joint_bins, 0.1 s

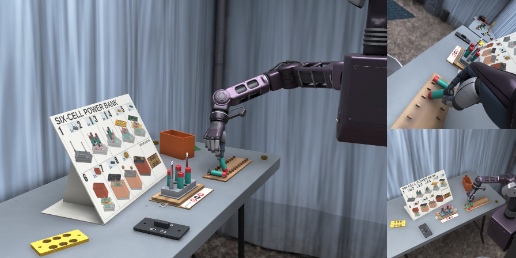R joints 85 46 -107 77 132 -58 -68, 494 -158 66, -17 2 -98, 11 99 0, 7, tips 13 26 104, 13 53 105, 5 37 60, -8 34 53, -18 33 48. Torso joints 635. Base. Camera 98 1244 505, 32 -92 -23, -94 -34 3

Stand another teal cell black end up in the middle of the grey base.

130 128 127 131 127 129 133 0 128 128 128 128 127 128 128 128 128 128 128 128 128 128 128 128 128 128 128
